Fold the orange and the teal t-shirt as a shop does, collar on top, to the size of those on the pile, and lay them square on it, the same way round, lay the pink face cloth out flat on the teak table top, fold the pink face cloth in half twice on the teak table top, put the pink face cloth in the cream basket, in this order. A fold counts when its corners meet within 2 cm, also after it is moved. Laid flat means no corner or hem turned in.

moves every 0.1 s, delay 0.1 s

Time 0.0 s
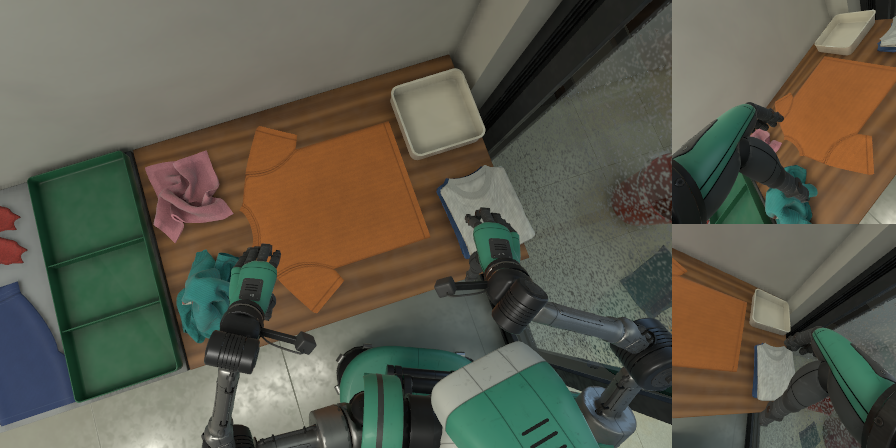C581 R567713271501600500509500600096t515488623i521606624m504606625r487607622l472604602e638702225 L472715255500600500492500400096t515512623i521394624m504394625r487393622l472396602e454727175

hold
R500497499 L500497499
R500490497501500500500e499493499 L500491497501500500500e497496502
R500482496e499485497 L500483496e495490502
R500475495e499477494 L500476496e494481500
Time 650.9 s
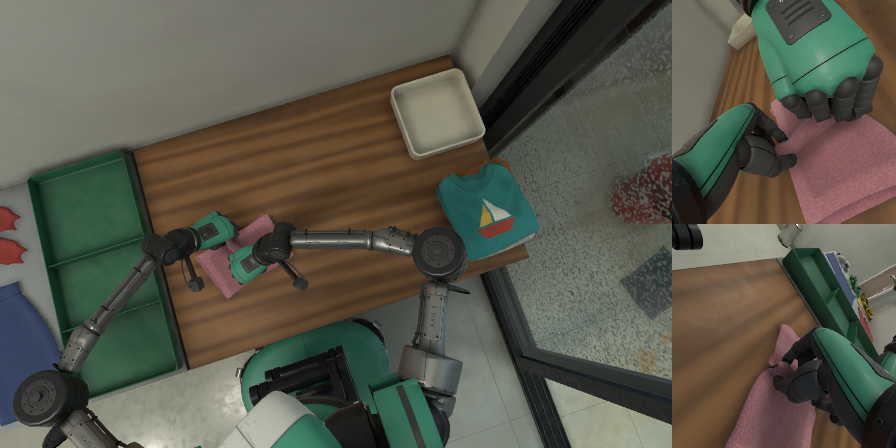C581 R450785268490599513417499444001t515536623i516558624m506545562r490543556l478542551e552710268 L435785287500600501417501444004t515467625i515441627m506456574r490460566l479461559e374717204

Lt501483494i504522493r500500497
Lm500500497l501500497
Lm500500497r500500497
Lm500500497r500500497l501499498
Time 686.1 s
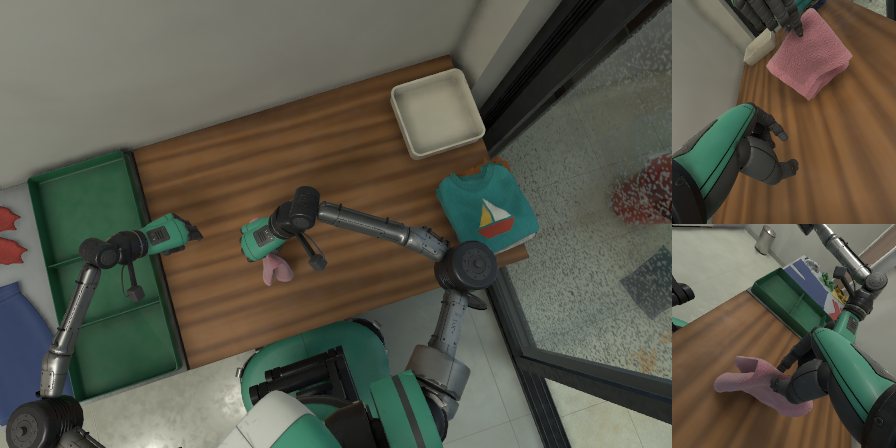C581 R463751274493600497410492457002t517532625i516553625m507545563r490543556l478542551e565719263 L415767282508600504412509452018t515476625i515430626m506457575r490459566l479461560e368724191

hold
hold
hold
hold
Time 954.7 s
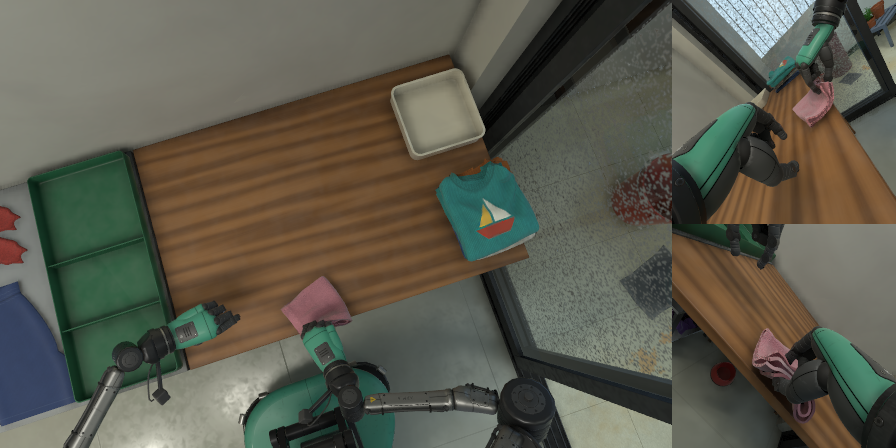C581 R490778230494595531444471578002t515535624i516558625m507545563r490543556l478542551e592725196 L440767237535591521414540467021t515479625i515428625m506457575r490460566l478461560e374718144

R502487505497500501500
R502487505497500501500
R502487506497501502500
R502487506496501502500
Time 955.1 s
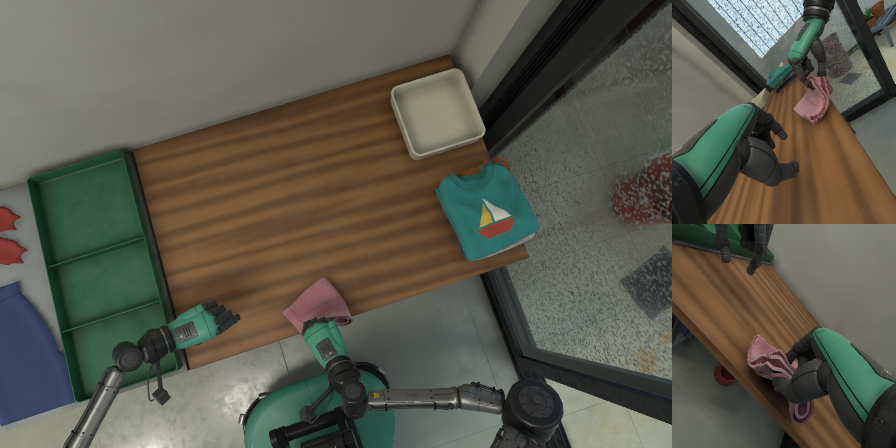C581 R491773232493596527444474579002t515535624i516558625m507545563r490543556l478542551e594721197 L440767237535591521414540467021t515479625i515428625m506457575r490460566l478461560e374718144

R501486507496501502500
R502485508496501502500
R502485509495502502500
R501485510495502502500
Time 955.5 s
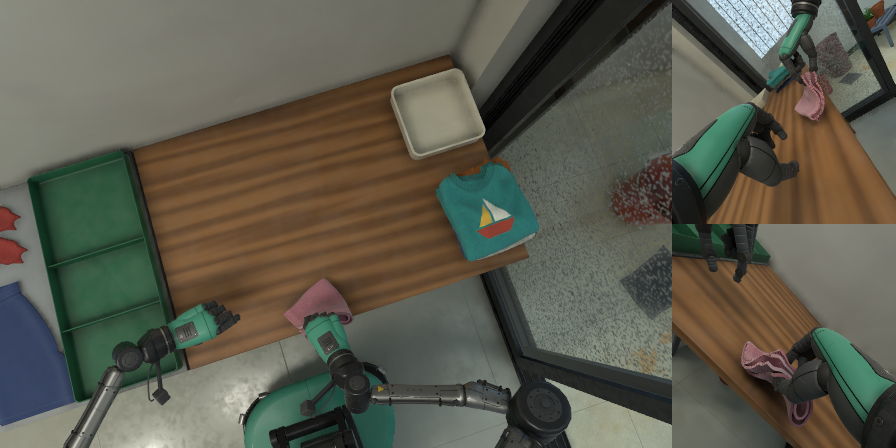C581 R491768234490597521446477581002t515535624i516558625m507545563r490543556l478542551e595718197 L440767237535591521414540467021t515479625i515428625m506457575r490460566l478461560e374718144

R500485511495502503500
R501485513495502503500
R501485514495502502500
R501485513495502502500
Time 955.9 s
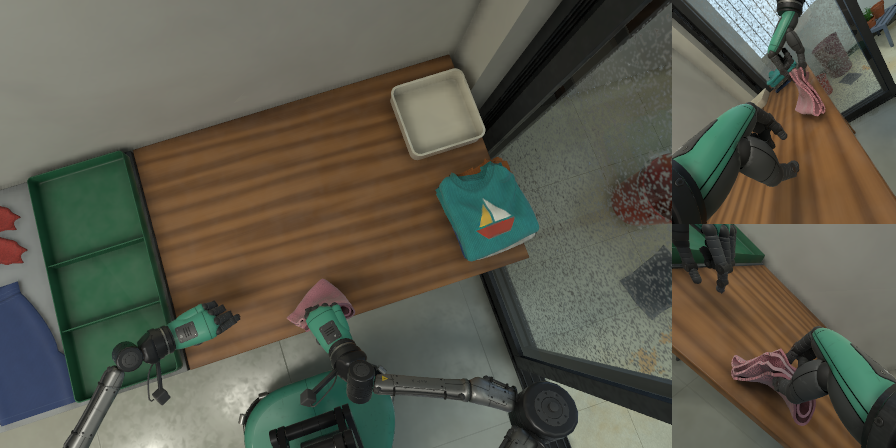C581 R492762238487598515449481584002t515535624i516558625m507545563r490543556l478542551e596715198 L440767237535591521414540467021t515479625i515428625m506457575r490460566l478461560e374718144

R501485513495502502500
R502484513496502503500e500490503
R502484513496503503500
R502485513496503503500i501493498
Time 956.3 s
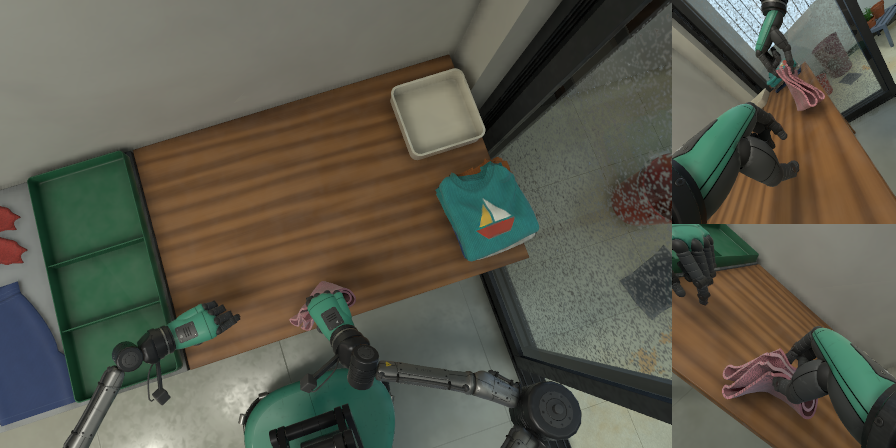C581 R492756244485598509452485586002t515535624i516558625m507545563r490543556l478542551e595712199 L440767237535591521414540467021t515479625i515428625m506457575r490460566l478461560e374718144

R501485512496503503500
R501485512497503503500
R502486512497503502500t501507498
R502486512498503502500
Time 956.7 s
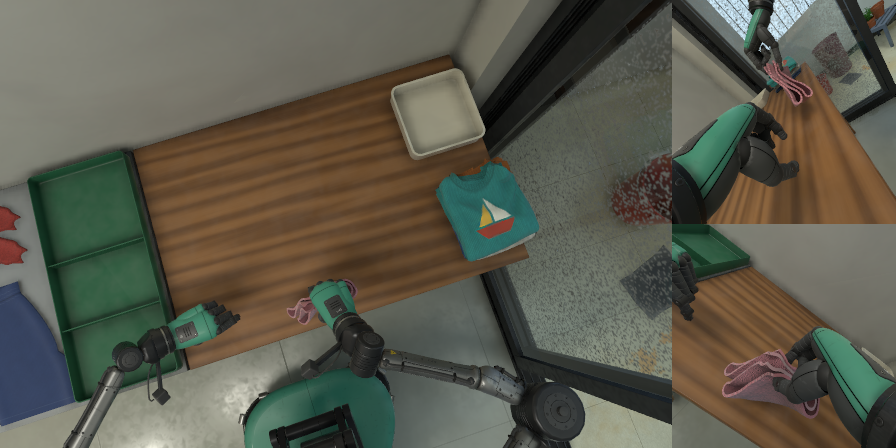C581 R493750248481598504456488589002t515535624i516558625m507545563r490543556l478542551e595710200 L440767237535591521414540467021t515479625i515428625m506457575r490460566l478461560e374718144

R502486511498503502500
R502487511497503502500
R502487511497503502500
R502488510497503502500
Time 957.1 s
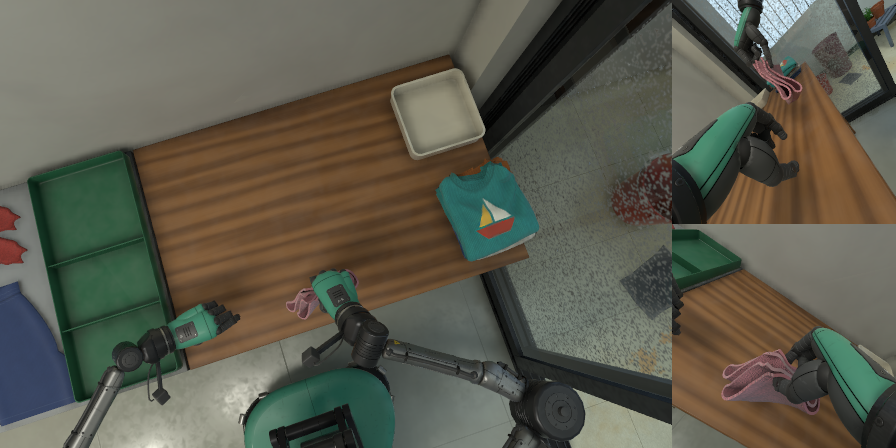C581 R493744253478598501460490591002t515535624i516558625m507545563r490543556l478542551e594709201 L440767237535591521414540467021t515479625i515428625m506457575r490460566l478461560e374718144

R502488509498503502500
R501489509498503502500
R501490509498502502500
R501490508498502502500
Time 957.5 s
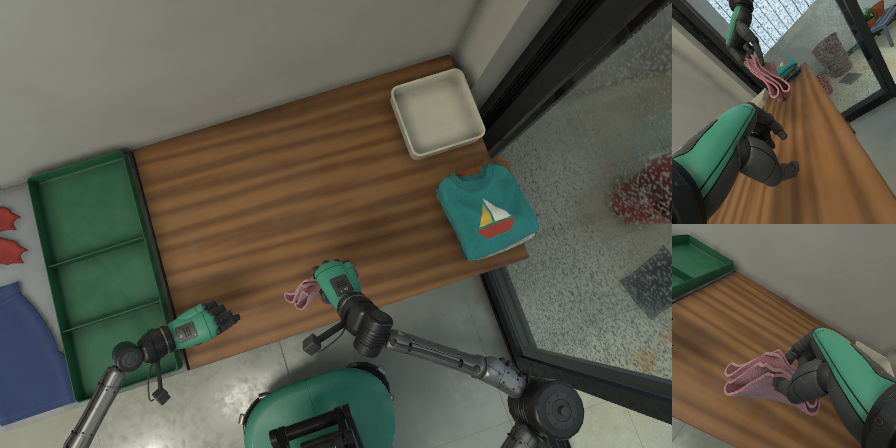C581 R494740257475597499464492593002t515535624i516558625m507545563r490543556l478542551e593708202 L440767237535591521414540467021t515479625i515428625m506457575r490460566l478461560e374718144

R502491507498502502500
R502492507
R502493506499502501500
R501493505499502501500
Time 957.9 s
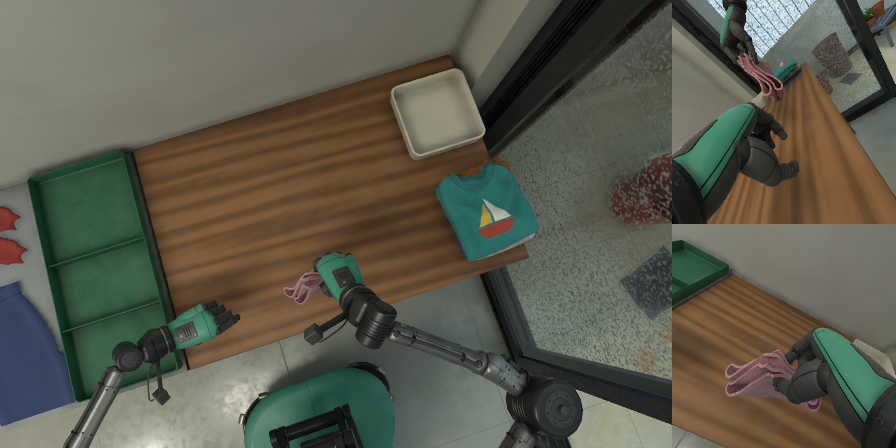C581 R494736260473596497467494594002t515535624i516558625m507545563r490543556l478542551e593707203 L440767237535591521414540467021t515479625i515428625m506457575r490460566l478461560e374718144

R500496503
R500498501
hold
hold
